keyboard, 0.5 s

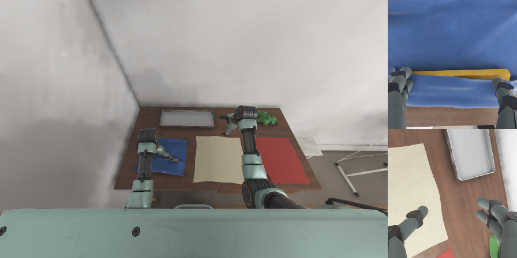R 198 635 466, -15 91 37, 22 -34 92, 79, tips 0 -49 146, 12 47 147, -12 47 147. L -188 719 292, 1 100 -1, 100 -1 -8, 126, tips 0 75 145, 12 -74 147, -12 -74 147. Base. Head 0 55. Camera 1561, 1 82 57, 100 -2 0

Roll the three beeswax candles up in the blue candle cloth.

L> a1 s19 i1
